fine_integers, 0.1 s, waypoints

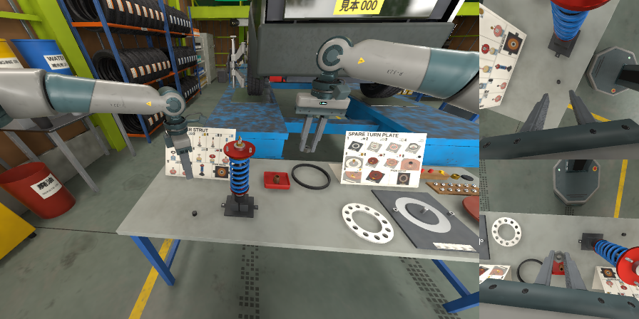R 598 -226 381, 0 0 -100, 18 98 0, 23. L 607 197 269, 0 0 -100, -89 -46 0, 50. Base. Head 0 36. Camera 144 -1 662, 81 0 -59, 0 -100 0
59796,-22618,38116,2782,31274,56,2305,60720,19691,26895,-26851,16287,37,4976,0,0,0,4,6266

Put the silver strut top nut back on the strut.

60794,-17617,42116,-1441,31391,17,0,60720,20691,17895,-26649,16663,27,4976,17,40,0,-42,6271
